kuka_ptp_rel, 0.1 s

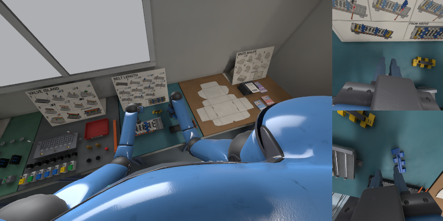R joints -2 12 93 3 -104 -23, 506 -190 73, 0 5 -100, 44 -90 -5, 30. L joints -18 15 85 -3 -69 6, 615 59 80, 49 -10 -87, -20 -98 0, 15. Torso joints 787. Base. Camera 96 -19 848, 51 -14 -85, -27 -96 0

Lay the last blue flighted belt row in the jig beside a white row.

R: PTP_REL {A1 0.76, A2 0.66, A3 -1.05, A4 -0.68, A5 0.46, A6 -1.69}
L: PTP_REL {A1 -0.01, A2 -0.07, A3 0.13, A4 -0.01, A5 -0.04, A6 0.01}
